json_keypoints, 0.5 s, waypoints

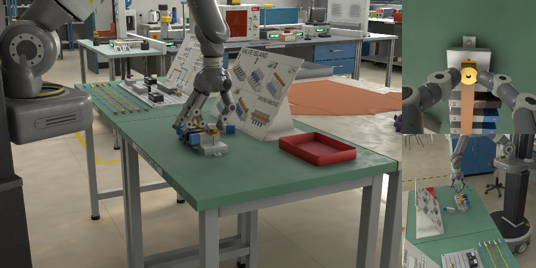R 598 -26 895, 0 0 -100, -94 35 0, 19, tips 0 -23 175, 30 109 170, 0 20 178, -30 109 170. Camera -409 -1048 1289, 65 70 -29, 73 -69 -1
{"arm": {"points": [598.2, -25.9, 1014.8, 616.6, -33.3, 894.8, 579.8, -19.5, 894.7], "thumb": [0.0, -22.5, 175.1], "index": [30.3, 109.2, 169.5], "middle": [0.0, 20.1, 177.8], "ring": [-30.3, 109.2, 169.5]}}

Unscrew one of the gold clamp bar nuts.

{"arm": {"points": [598.9, -26.6, 1013.9, 623.3, -33.4, 893.9, 574.1, -20.3, 893.9], "thumb": [0.0, -28.9, 175.3], "index": [30.3, 111.0, 168.4], "middle": [0.0, 27.2, 178.1], "ring": [-30.3, 111.0, 168.3]}}
